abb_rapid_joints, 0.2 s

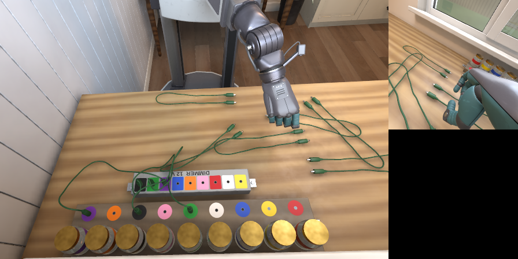R joints -29 81 12 7 -41 14, 564 335 67, -6 26 -96, 96 29 2, 7, tips 17 30 104, 18 66 105, 6 36 87, -8 31 78, -19 32 70. Torso joints 609. Base. Camera 964 145 582, -55 -11 -83, -13 99 -5
MoveAbsJ [-29.1,81.3,11.9,6.6,-41.2,14.1], vmax, fine, tool0;
g_MoveTo 6.6;
Set_thumb [17.3,29.6,103.7];
Set_index [18.2,66.2,105.1];
Set_middle [5.8,36.1,86.9];
Set_ring [-8.3,31.3,77.9];
Set_little [-18.5,32.3,70.4];
Set_torso [608.7];
Set_base [0.0,0.0,0.0];

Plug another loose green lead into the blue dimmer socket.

MoveAbsJ [-31.2,78.4,16.4,4.4,-38.4,20.3], vmax, fine, tool0;
g_MoveTo 6.3;
Set_thumb [17.5,29.5,104.5];
Set_index [17.3,65.5,104.9];
Set_middle [5.7,36.3,87.2];
Set_ring [-8.3,31.2,77.7];
Set_little [-17.8,32.0,70.1];
Set_base [0.1,0.0,0.0];
